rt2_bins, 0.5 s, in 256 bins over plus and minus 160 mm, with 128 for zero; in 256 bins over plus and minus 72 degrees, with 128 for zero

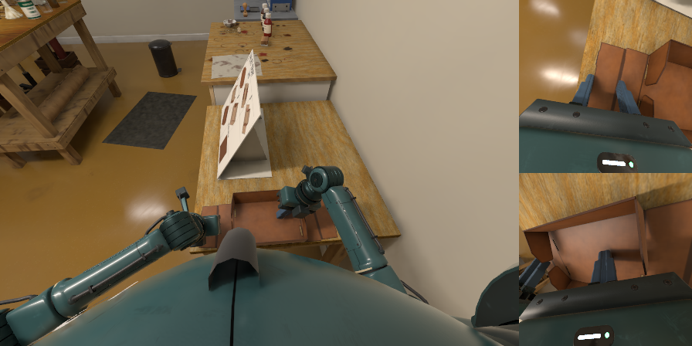R 424 -97 15, 9 43 -90, 2 -90 -43, 0. L 403 123 22, 49 -5 -87, 1 -100 7, 42. Base. Head -5 50. Camera 103 -5 605, 64 -5 -77, -8 -100 0

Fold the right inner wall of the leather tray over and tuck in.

0 128 128 128 128 128 128 254 128 128 131 128 128 128 162 128 128 128 128 128
